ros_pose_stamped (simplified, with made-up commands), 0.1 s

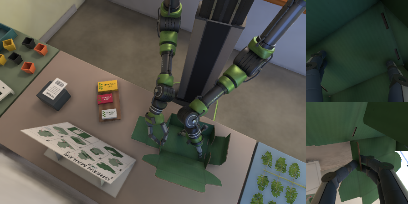R 542 -119 934, 69 46 -57, -36 89 29, 0, tips 0 -6 146, 12 10 147, -12 9 147. L 494 26 876, 0 -1 -100, 59 81 0, 126, tips 0 75 146, 12 -74 147, -12 -74 147. Base. Camera 820 -75 1936, -42 -13 -90, -30 95 1
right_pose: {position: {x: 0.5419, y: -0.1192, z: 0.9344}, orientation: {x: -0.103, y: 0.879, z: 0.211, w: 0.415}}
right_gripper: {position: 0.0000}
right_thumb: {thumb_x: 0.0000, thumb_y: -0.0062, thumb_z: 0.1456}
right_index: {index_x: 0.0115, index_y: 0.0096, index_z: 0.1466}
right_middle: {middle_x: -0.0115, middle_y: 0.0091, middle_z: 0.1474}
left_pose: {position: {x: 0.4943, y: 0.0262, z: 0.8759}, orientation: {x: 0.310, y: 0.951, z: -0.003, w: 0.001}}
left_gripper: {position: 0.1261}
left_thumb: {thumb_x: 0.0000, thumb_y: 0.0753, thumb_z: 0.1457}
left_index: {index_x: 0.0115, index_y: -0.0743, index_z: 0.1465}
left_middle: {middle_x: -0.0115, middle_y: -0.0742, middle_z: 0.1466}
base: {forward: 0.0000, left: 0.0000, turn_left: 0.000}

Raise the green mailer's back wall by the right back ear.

right_pose: {position: {x: 0.5261, y: -0.1181, z: 0.9276}, orientation: {x: -0.110, y: 0.867, z: 0.212, w: 0.436}}
right_thumb: {thumb_x: 0.0000, thumb_y: 0.0058, thumb_z: 0.1398}
right_index: {index_x: 0.0115, index_y: 0.0018, index_z: 0.1431}
right_middle: {middle_x: -0.0115, middle_y: -0.0026, middle_z: 0.1425}
left_pose: {position: {x: 0.4915, y: 0.0291, z: 0.8618}, orientation: {x: 0.303, y: 0.953, z: 0.001, w: -0.002}}
left_gripper: {position: 0.1170}
left_thumb: {thumb_x: 0.0000, thumb_y: 0.0749, thumb_z: 0.1462}
left_index: {index_x: 0.0115, index_y: -0.0676, index_z: 0.1492}
left_middle: {middle_x: -0.0115, middle_y: -0.0702, middle_z: 0.1486}
